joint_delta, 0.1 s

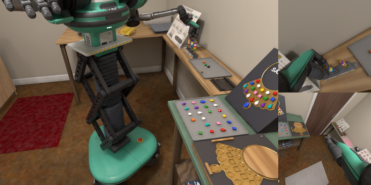R joints 66 111 -33 127 103 -76 25, 342 -378 1263, 0 0 -100, 100 0 0, 30, tips 55 104 74, 27 143 97, 5 153 102, -18 145 97, -40 123 85. L joints -45 21 67 107 41 -63 16, 109 688 919, -1 0 -100, -49 -87 1, 5, tips 14 -35 124, 22 -56 126, 4 -55 125, -13 -48 122, -28 -51 109. Torso joints 352. Base. Camera 799 -507 1334, -62 57 -55, 70 72 -4

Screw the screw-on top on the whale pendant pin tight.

R500499501500499500501499t500500500i500500500m500500499r500500500l500500500 L454522517448686553267495t502487496i499510496m500501499r500500500l500500500 B500500500
